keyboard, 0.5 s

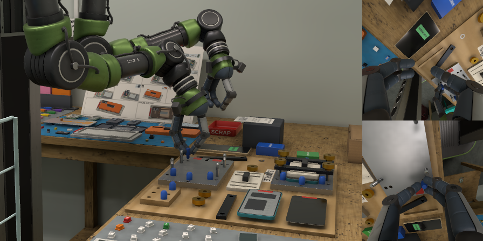R 30 357 1431, 0 100 0, -92 0 39, 3, tips 0 -11 145, 12 10 147, -12 10 147. L 112 282 1590, 0 100 0, 47 0 -88, 28, tips 0 23 129, 12 -22 130, -12 -22 130. Base. Camera 411, 1 20 98, 100 -3 0

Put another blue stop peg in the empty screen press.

R> f15 s1 x3
